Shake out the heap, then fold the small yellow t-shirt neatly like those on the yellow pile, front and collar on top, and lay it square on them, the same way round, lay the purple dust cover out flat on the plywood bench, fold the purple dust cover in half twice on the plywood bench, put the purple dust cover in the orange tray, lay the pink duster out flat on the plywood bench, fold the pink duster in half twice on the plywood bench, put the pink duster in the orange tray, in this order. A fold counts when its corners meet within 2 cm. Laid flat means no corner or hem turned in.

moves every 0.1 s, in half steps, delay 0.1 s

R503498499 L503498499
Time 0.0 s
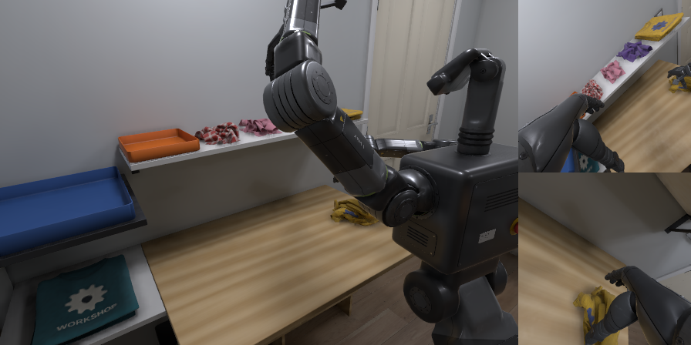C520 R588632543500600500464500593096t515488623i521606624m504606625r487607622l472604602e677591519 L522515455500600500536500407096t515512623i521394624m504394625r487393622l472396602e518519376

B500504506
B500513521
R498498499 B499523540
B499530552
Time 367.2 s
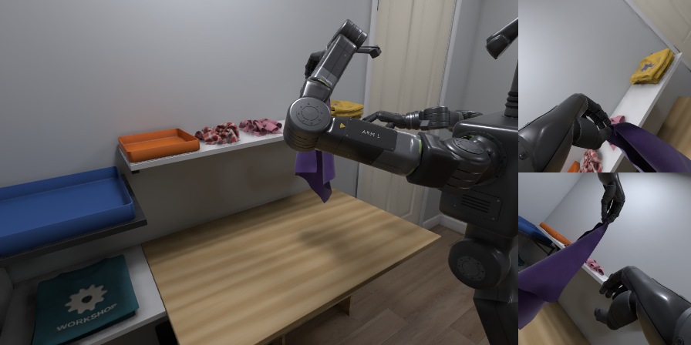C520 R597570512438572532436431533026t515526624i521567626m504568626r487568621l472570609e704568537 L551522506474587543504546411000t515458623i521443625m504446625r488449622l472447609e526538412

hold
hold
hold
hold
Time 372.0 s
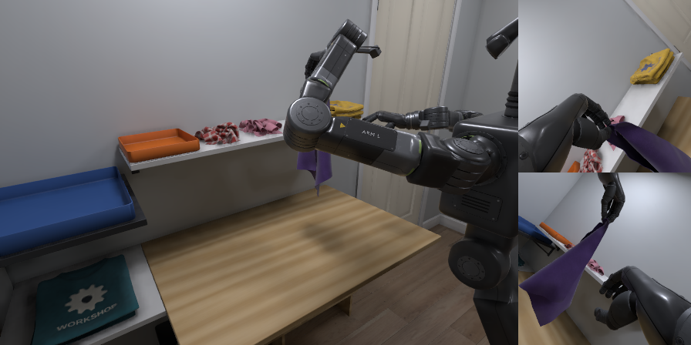C520 R597570512438572532436431533026t515526624i521567626m504568626r487568621l472570609e704568537 L551522506474587543504546411000t515458623i521443625m504446625r488449622l472447609e526538412

hold
hold
hold
hold
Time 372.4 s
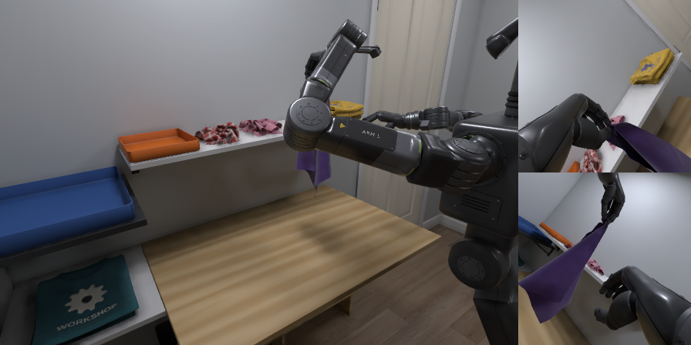C520 R597570512438572532436431533026t515526624i521567626m504568626r487568621l472570609e704568537 L551522506474587543504546411000t515458623i521443625m504446625r488449622l472447609e526538412

hold
hold
hold
hold
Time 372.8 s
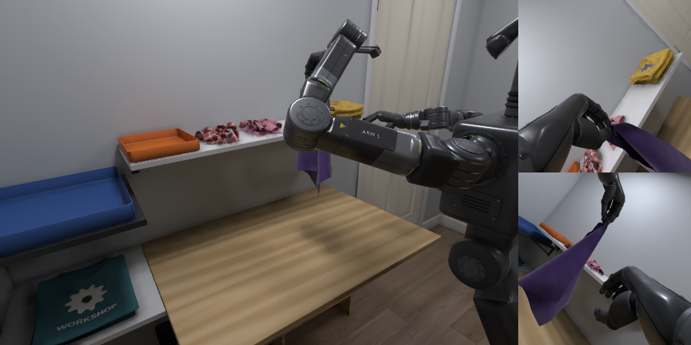C520 R597570512438572532436431533026t515526624i521567626m504568626r487568621l472570609e704568537 L551522506474587543504546411000t515458623i521443625m504446625r488449622l472447609e526538412

hold
hold
hold
hold
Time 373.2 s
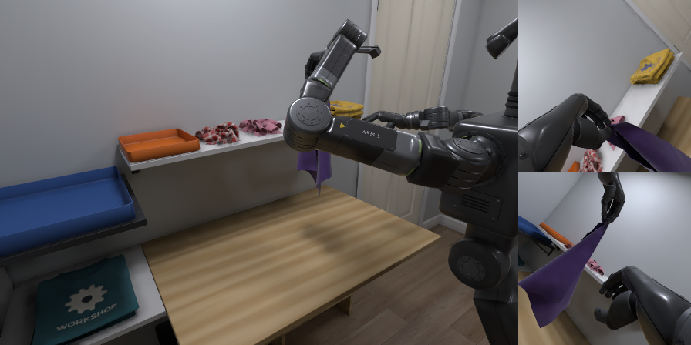C520 R597570512438572532436431533026t515526624i521567626m504568626r487568621l472570609e704568537 L551522506474587543504546411000t515458623i521443625m504446625r488449622l472447609e526538412

hold
hold
hold
hold
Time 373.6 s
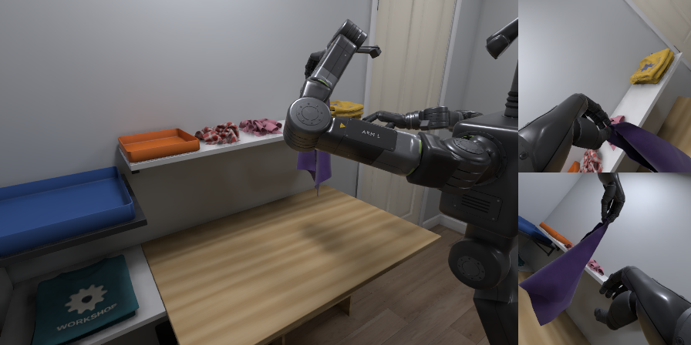C520 R597570512438572532436431533026t515526624i521567626m504568626r487568621l472570609e704568537 L551522506474587543504546411000t515458623i521443625m504446625r488449622l472447609e526538412

hold
hold
hold
hold
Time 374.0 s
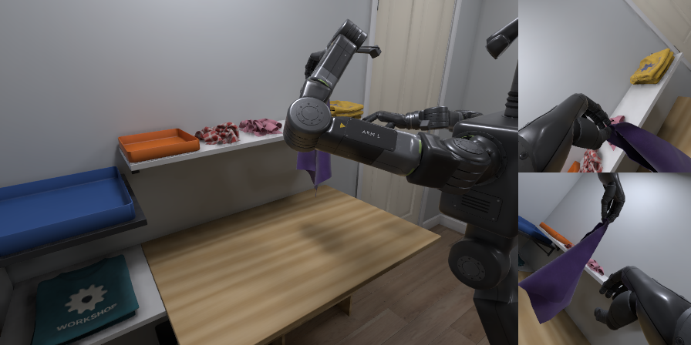C520 R597570512438572532436431533026t515526624i521567626m504568626r487568621l472570609e704568537 L551522506474587543504546411000t515458623i521443625m504446625r488449622l472447609e526538412

hold
hold
hold
hold
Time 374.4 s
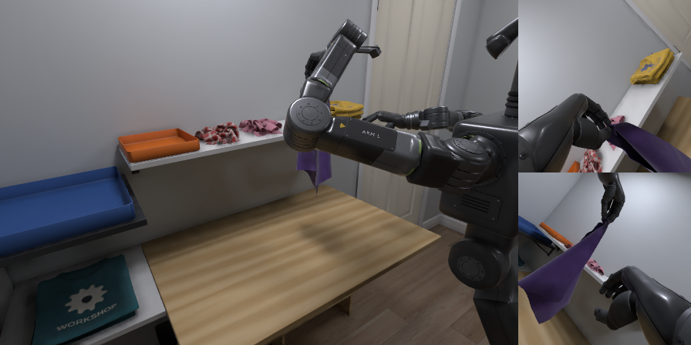C520 R597570512438572532436431533026t515526624i521567626m504568626r487568621l472570609e704568537 L551522506474587543504546411000t515458623i521443625m504446625r488449622l472447609e526538412

hold
hold
hold
hold
